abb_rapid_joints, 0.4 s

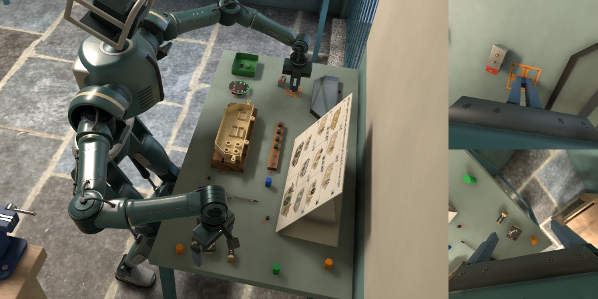R joints 84 75 -76 92 -91 99 -134, 438 -453 144, 0 1 -100, -49 -87 -1, 110. L joints 92 44 -112 54 -76 74 -82, 574 412 24, 0 -1 -100, 100 2 0, 11. Torso joints 377. Base. Camera 579 -1102 1256, -12 66 -74, 98 21 3
T_ROB_R: MoveAbsJ [84.3,74.9,-75.9,92.3,-90.7,98.7,-133.7], vmax, fine, tool0;
T_ROB_R: g_MoveTo 110.0;
T_ROB_L: MoveAbsJ [91.5,44.3,-112.1,54.0,-75.9,73.7,-81.7], vmax, fine, tool0;
T_ROB_L: g_MoveTo 10.5;
Set_torso [377.3];
Set_base [0.0,0.0,0.0];

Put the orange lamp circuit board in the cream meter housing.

T_ROB_L: MoveAbsJ [93.2,45.0,-111.9,55.4,-76.2,75.2,-81.5], vmax, fine, tool0;
T_ROB_L: g_MoveTo 7.7;
